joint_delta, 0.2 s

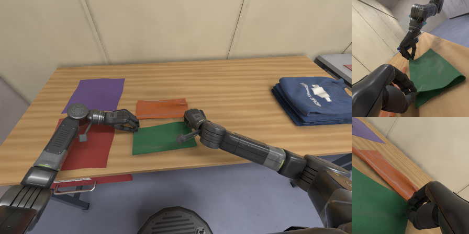R joints 37 39 -62 113 -1 -60 63, 497 -107 831, 35 7 -93, 92 18 36, 0, tips 14 47 121, 21 56 126, 4 53 124, -12 50 122, -28 52 109. L joints 34 29 -24 74 99 -77 -77, 487 139 829, 3 -46 -89, -8 89 -46, 0, tips 15 -46 121, 22 -57 125, 4 -55 124, -13 -51 122, -28 -53 110. Torso joints 303. Base. Head -6 49. Camera 86 -8 1389, 63 -7 -77, -10 -99 0

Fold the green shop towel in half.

R490492502486473509511501t503513493i499487495m501497499l500500500 L501496499492494506492500t502488495i498513495m500503499r500500500l500499500
